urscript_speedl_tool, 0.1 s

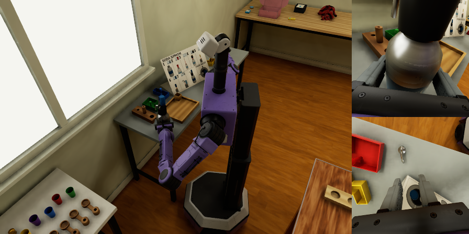R 289 1117 1848, -1 100 0, -10 0 -99, 34. L -139 1152 1214, -14 26 96, 99 0 15, 88. Base. Camera 1253, -3 68 73, 100 5 0

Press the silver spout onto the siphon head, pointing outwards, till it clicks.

speedl(in_tool([0.071, -0.015, 0.029, 0.00, 0.01, -0.11]), a=5) # right
rq_move(162) # right
speedl(in_tool([0.000, 0.000, 0.000, 0.00, 0.00, 0.00]), a=5) # left
rq_move(37) # left
set_base([0.000, 0.000, 0.00])
